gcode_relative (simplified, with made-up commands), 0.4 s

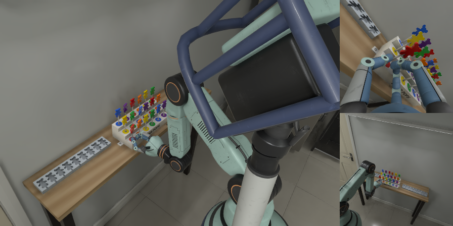R 526 -48 71, 99 4 -10, 9 -88 46, 12, tips 0 -17 147, -6 -3 133, -15 9 146. Base. Camera -62 537 908, 44 -63 -64, -77 -63 9

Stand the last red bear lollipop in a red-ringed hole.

G91 G1 X-35.9 Y-0.5 Z28.1 A-0.8 B21.6 C0.0 S12.0
